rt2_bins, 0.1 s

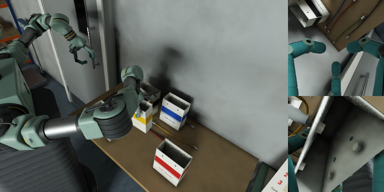R 540 -172 1109, 12 5 -99, -91 -39 -13, 63, tips 0 -50 147, 27 21 145, -28 21 145. L 442 200 1220, 45 -26 -85, -89 -7 -44, 40, tips 0 29 133, 24 -14 133, -24 -14 132. Base. Camera 227 -730 1801, 40 62 -68, 87 -49 6

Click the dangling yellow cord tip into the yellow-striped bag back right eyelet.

0 126 120 114 126 133 109 168 128 128 128 128 128 128 128 128 128 128 128 128 128 128 128 183 128 128 128 128 128 128 128 128 128 128 128 128
